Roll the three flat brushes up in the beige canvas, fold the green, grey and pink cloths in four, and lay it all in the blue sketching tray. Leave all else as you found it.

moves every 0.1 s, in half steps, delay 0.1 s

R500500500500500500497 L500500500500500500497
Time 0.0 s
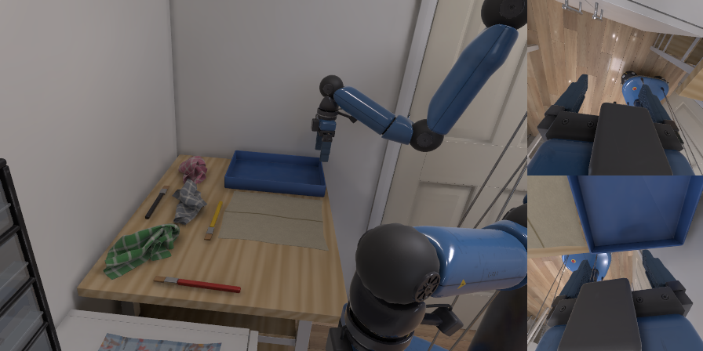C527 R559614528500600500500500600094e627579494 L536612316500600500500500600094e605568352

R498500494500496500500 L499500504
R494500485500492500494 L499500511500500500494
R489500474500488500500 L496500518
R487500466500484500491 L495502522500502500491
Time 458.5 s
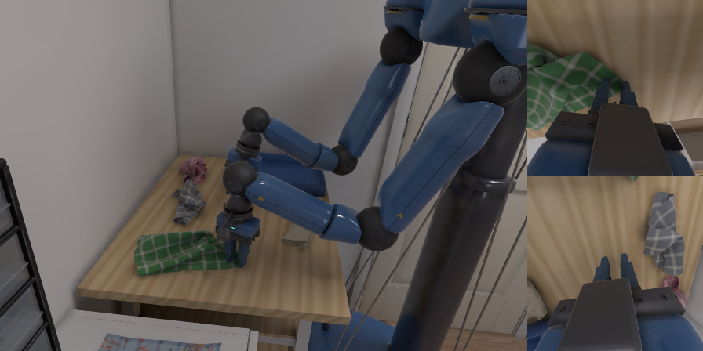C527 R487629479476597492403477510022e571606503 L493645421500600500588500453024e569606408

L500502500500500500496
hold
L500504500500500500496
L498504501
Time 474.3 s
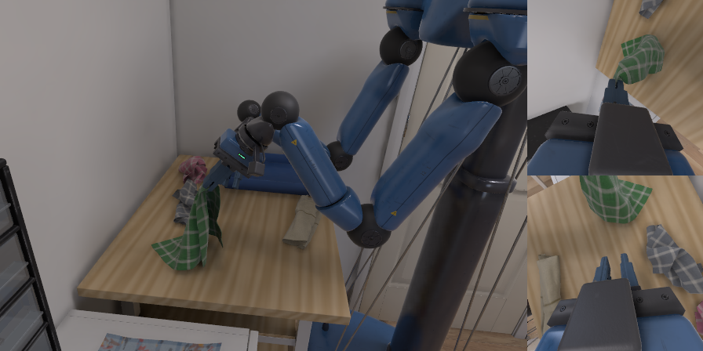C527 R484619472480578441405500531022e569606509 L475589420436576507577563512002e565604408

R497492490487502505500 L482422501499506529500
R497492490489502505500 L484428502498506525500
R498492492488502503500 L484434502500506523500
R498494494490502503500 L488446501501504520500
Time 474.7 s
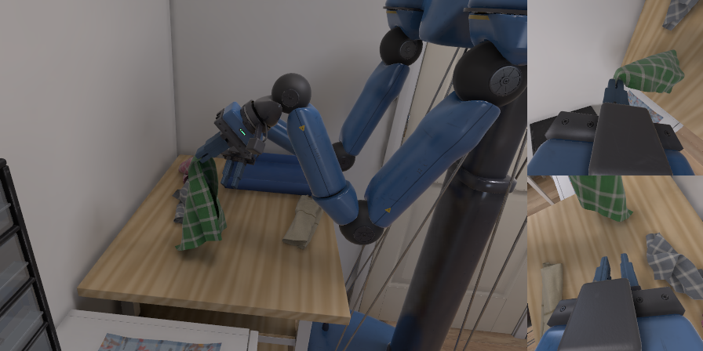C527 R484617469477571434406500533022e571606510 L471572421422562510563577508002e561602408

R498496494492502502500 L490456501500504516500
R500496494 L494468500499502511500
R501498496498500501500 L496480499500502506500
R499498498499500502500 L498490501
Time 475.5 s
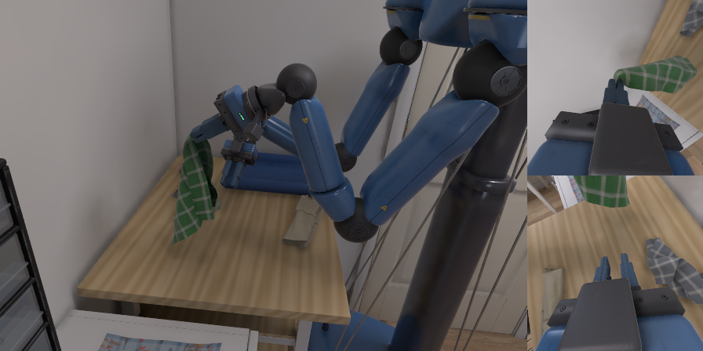C527 R483616468475567431406500534022e572607510 L469563420416553512554584506002e558601408

hold
hold
hold
hold
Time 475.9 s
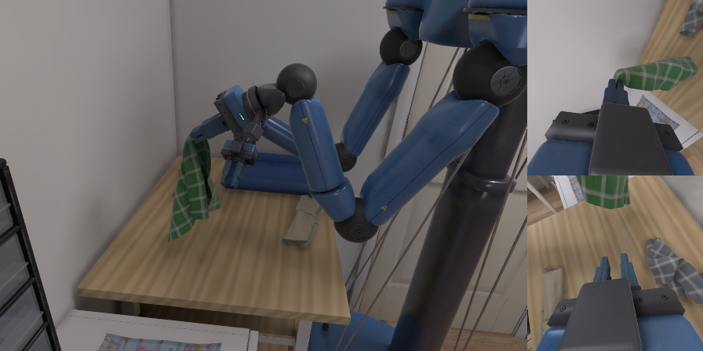C527 R483617468475567431406500534022e572607510 L469563420416553512554584506002e558601408

hold
hold
hold
hold
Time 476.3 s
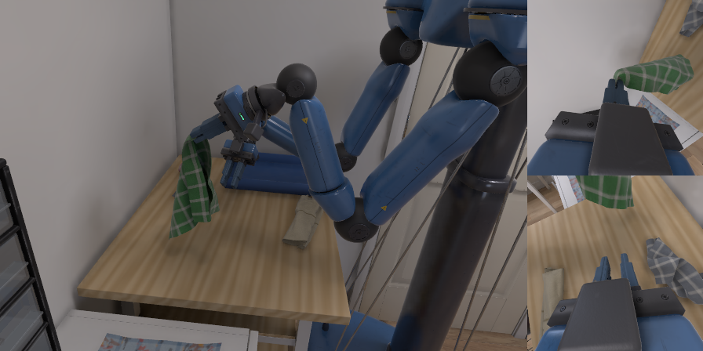C527 R483617468475567431406500534022e572607510 L469563420416553512554584506002e558601408

hold
hold
hold
hold
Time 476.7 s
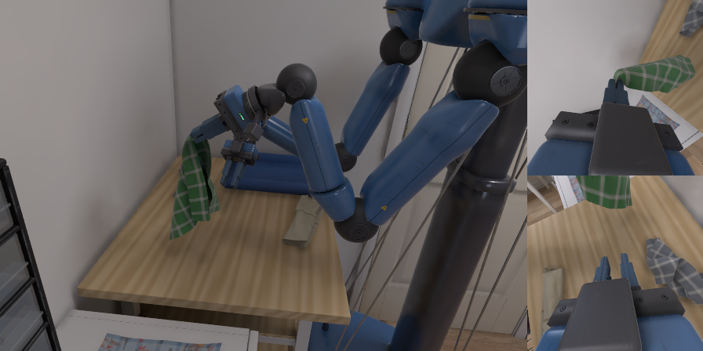C527 R483617468475567431406500534022e572607510 L469563420416553512554584506002e558601408

hold
hold
hold
hold
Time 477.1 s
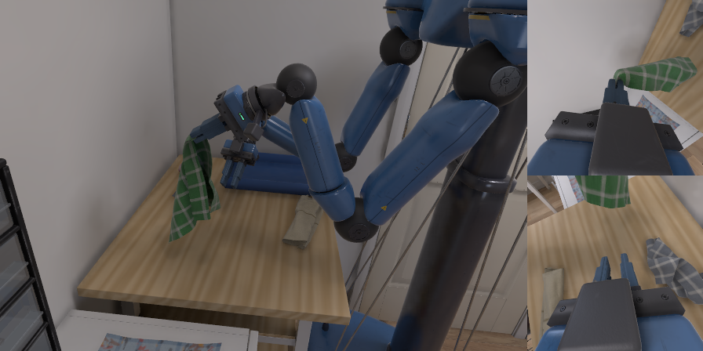C527 R483617468475567431406500534022e572607510 L469563420416553512554584506002e558601408

hold
hold
hold
hold
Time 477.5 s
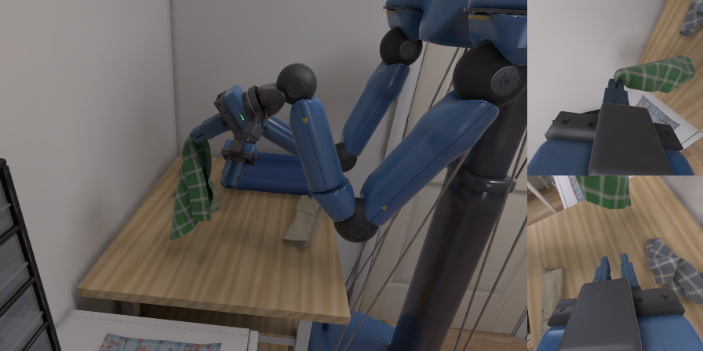C527 R483617468475567431406500534022e572607510 L469563420416553512554584506002e558601408

hold
hold
hold
hold
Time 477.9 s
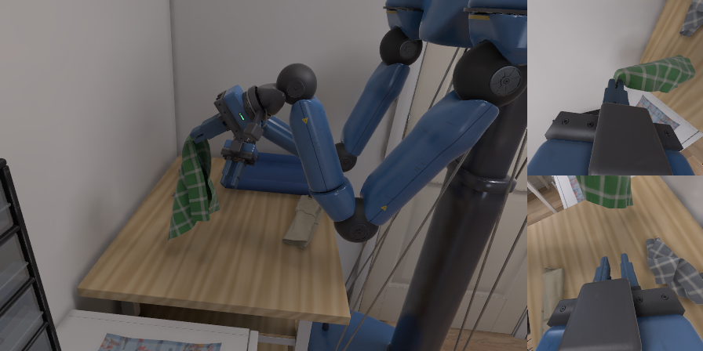C527 R483617468475567431406500534022e572607510 L469563420416553512554584506002e558601408

hold
hold
hold
hold
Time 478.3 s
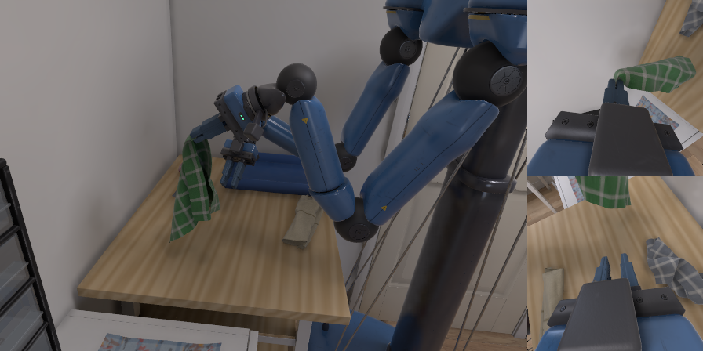C527 R483617468475567431406500534022e572607510 L469563420416553512554584506002e558601408

hold
hold
hold
hold
hold
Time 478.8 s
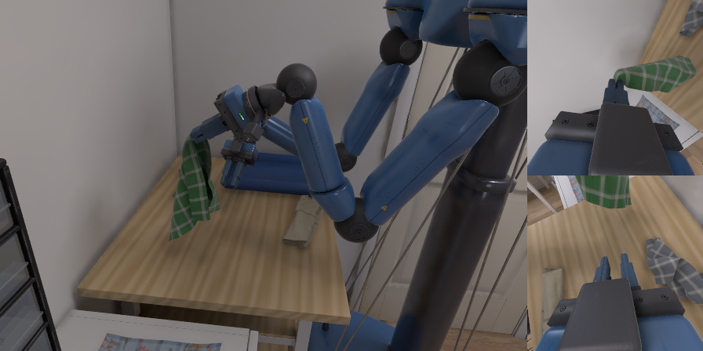C527 R483617468475567431406500534022e572607510 L469563420416553512554584506002e558601408

hold
hold
hold
hold
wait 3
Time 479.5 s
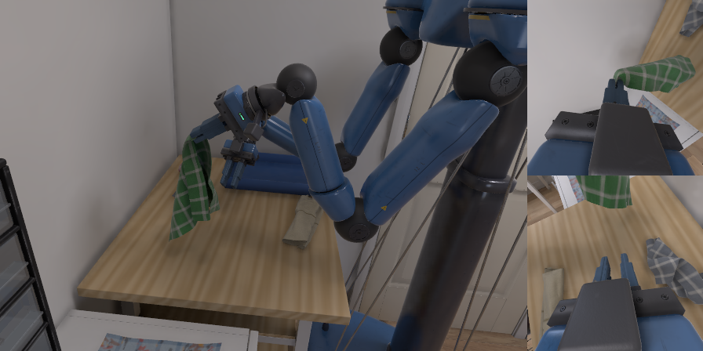C527 R483617468475567431406500534022e572607510 L469563420416553512554584506002e558601408

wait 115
R500494500 L500494500
R500482500e500484500 L500482500e500484500
R500468500e500466500 L500468500e502468501
R502456499e500458500 L502456501e500458500
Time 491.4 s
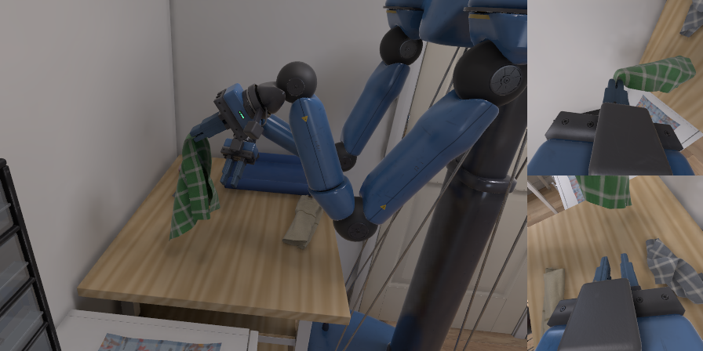C527 R483615468475567431406500534022e572606510 L469561420416553512554584506002e557599408

R502448501e496458501 L502448501e492454502
R500452500e496458501 L500450500e494456502
R500456500e498458501 L500456500e498458501
R500460500e500460500 L500460500e502460499
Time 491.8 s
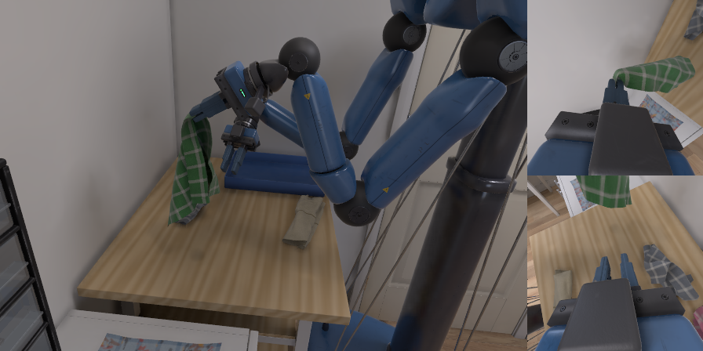C527 R483604468475567431406500534022e572596510 L469550421416553512554584506002e556590409

R500460500e500460500 L500460500e502460499
R502462499e500460500 L502460499e502462499
R502460499e500460500 L502460499e502460499
R500460500e500460500 L500460500e502460499
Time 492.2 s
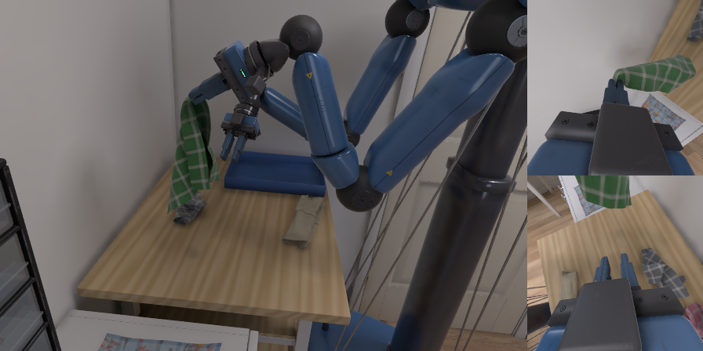C527 R483595468475567431406500534022e572587510 L469542421416553512554584506002e556581409

R500460500e500460500 L500460500e502460499
R500462500e500460500 L500462500e504462499
R500468500e504460499 L500468500e510464499
R500480500e504470501 L502480499e512474499
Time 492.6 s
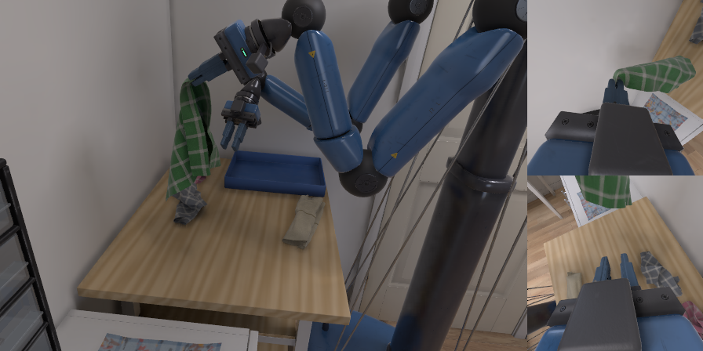C527 R483586468475567431406500534022e572578510 L469533421416553512554584506002e556572409

R502492499 L502492499
hold
hold
hold
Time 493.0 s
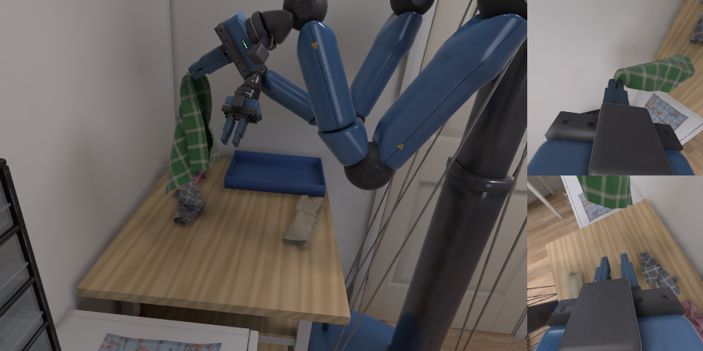C527 R484584468475567431406500534022e572575510 L469531421416553512554584506002e558569408

hold
hold
hold
hold
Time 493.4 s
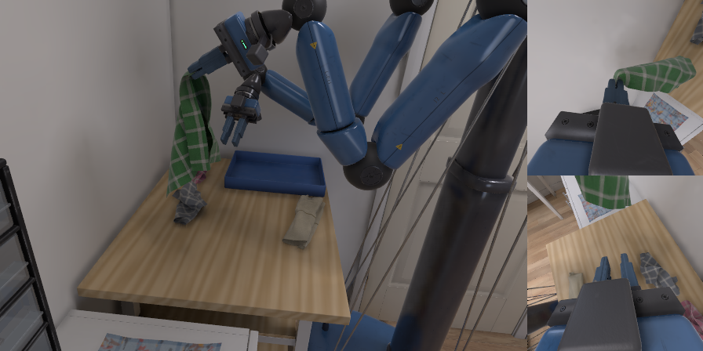C527 R483584468475567431406500534022e572575510 L469531421416553512554584506002e558569408

hold
hold
hold
hold
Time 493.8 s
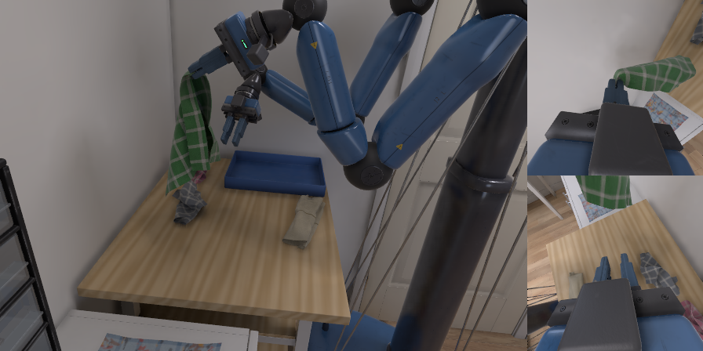C527 R483584468475567431406500534022e572575510 L469530421416553512554584506002e558569408

hold
hold
hold
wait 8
R500502500 L500500500502498499500
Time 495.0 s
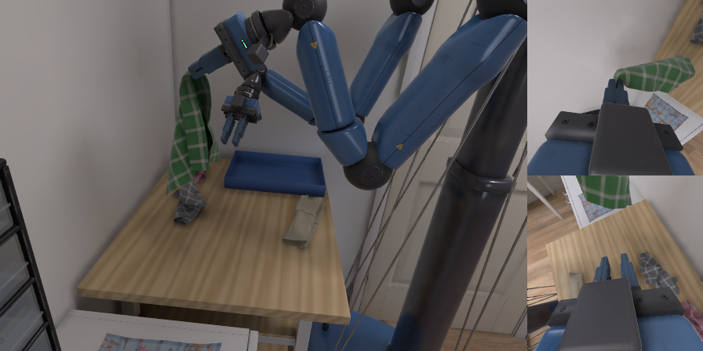C527 R483584468475567431406500534022e572575510 L469530421416553512554584506002e558569408

L501502502506494498500
R502504499498502501500 L501504502510492497500
R502506499 L501506502512490497500
R502506499 L501506502511490495500
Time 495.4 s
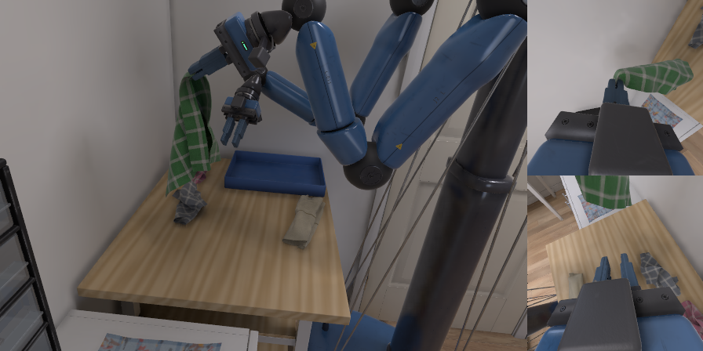C527 R484585468474567430406500535022e573575510 L469531421416554511555583513002e558569409

R502506499498502501500 L501508502513488495500
R500508500 L500508500515486494500
R500508500498500501500 L501508502517486493500
R502510499498500501500 L501508504517486493500
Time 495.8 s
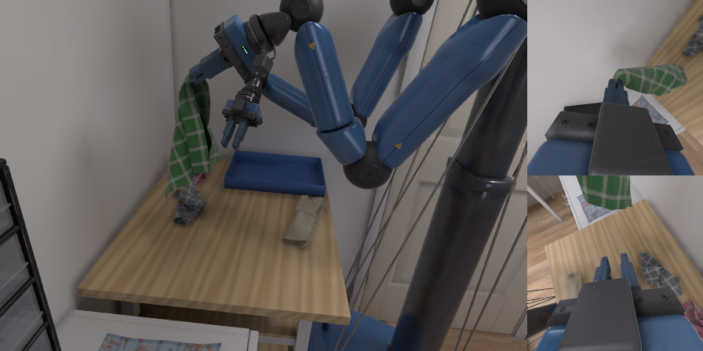C527 R484587468473566430407500536022e574575510 L469533421418556509556578527002e558569409

R504510499496502501500 L501510504519484493500
R502510499 L501512502521482492500
R502510499499502502500 L501512502521482492500
R501510498499502502500 L499512504521482492500
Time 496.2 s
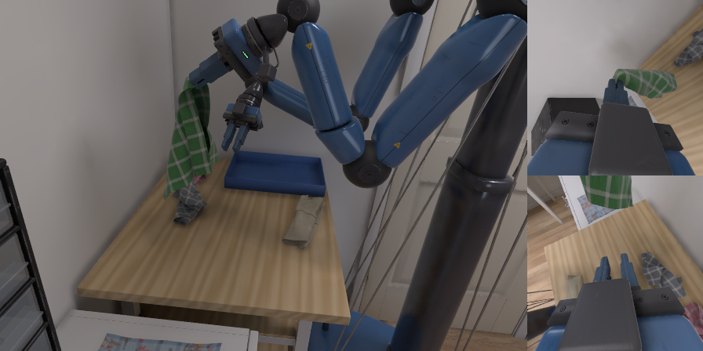C527 R484589468472564429407500537022e576576511 L469536422420559507556570545002e558568410

R501510498496502501500 L499510504521482492500
R502512499 L501510502523480492500
R502512499498502501500 L501512504523480492500
R501510498496502501500 L501514504523480492500
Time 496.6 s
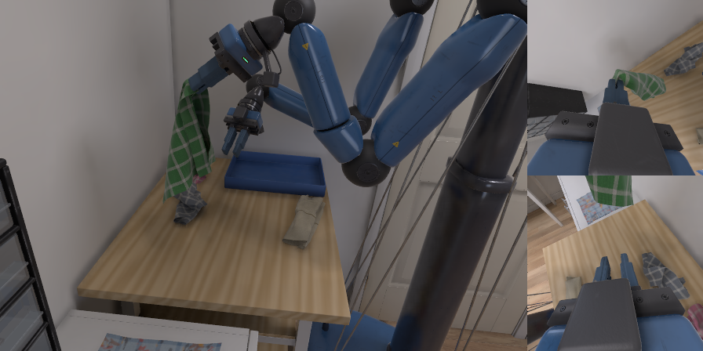C527 R484592468471563428407500538022e578576511 L469538422423563506552557564002e557568411

R503512497496502501500 L501512504522480490500
R502512499499502502500 L501512504524480490500
R502512499499502502500 L501514504525480491500
R501510498496502501500 L499514504523480492500
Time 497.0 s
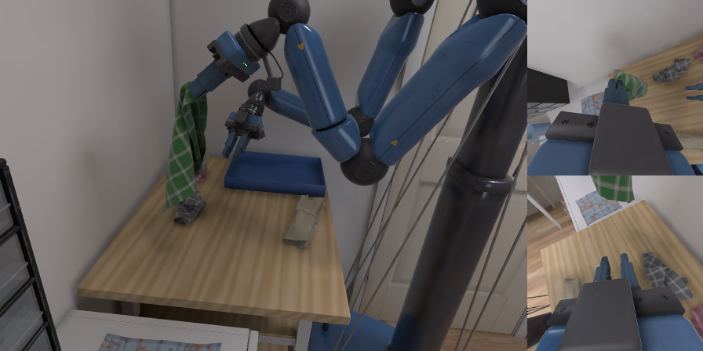C527 R485594467469561427408500539022e580577511 L469541423426567506544541580002e557568411

R503510497 L501512504523480492500
R502510499498502501500 L502512506523480492500
R502510499 L501512504522480490500
R501510498499502502500 L501512504522480490500
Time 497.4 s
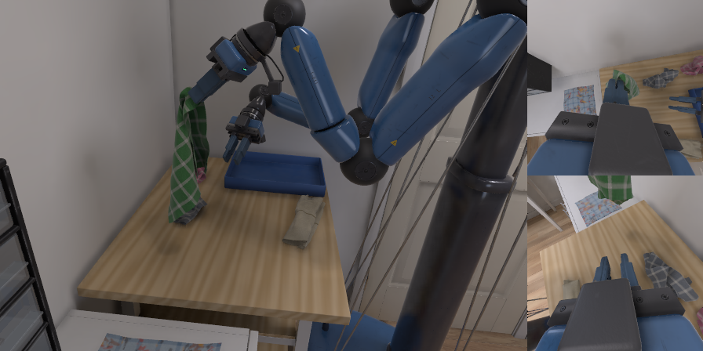C527 R485597467468559426409500541022e582577511 L469544425430571507533524592002e557568411

R503510497 L501512504523482492500
R503510497498502501500 L501510504521482492500
R501508498 L501510504521482492500
R502508499498500501500 L501510504519480493500
